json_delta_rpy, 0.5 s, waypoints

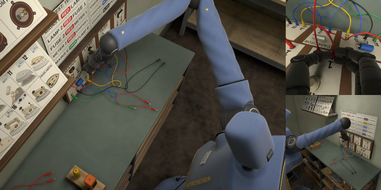R 857 -370 254, 48 -22 -85, 10 98 -20, 6, tips 0 -16 159, 15 13 159, -15 13 159. Base. Camera 353 367 1489, 12 -47 -87, -92 -37 7

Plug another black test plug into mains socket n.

{"arm": {"position": {"x": -0.1, "y": 0.9, "z": 0.7}, "rotation": {"roll": 0.0, "pitch": -0.1, "yaw": 0.2}, "grip": 0.15, "thumb": {"thumb_x": 0.0, "thumb_y": -7.5, "thumb_z": -0.6}, "index": {"index_x": 0.0, "index_y": 8.3, "index_z": 1.2}, "middle": {"middle_x": 0.0, "middle_y": 10.3, "middle_z": 0.9}}, "base": {"forward": -0.1, "left": 0.0, "turn_left": 0.0}}
